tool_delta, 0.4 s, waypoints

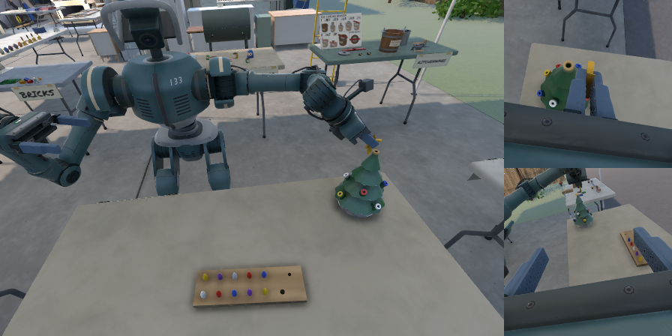R -448 289 474, 99 14 -1, -1 -3 -100, 110. L 305 368 515, 76 65 0, 0 0 -100, 7. Base. Camera 659, -3 66 75, 100 4 0

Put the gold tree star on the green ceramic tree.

R500500500 L515483519500500500493
